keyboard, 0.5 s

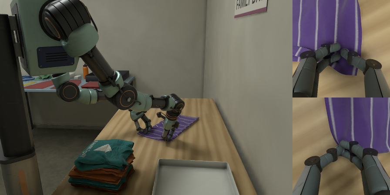R 92 543 1101, -13 92 36, 59 -22 78, 0, tips 0 -4 144, 12 5 146, -12 7 146. L -13 547 1201, 48 87 -14, -59 20 -78, 0, tips 0 7 142, 12 -10 144, -12 -9 144. Base. Camera 565, -1 28 96, 100 3 0

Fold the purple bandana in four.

R> a5 s6 L> a3 s4 thumb 0 -7 -1 index 0 5 -1 middle 0 4 -1
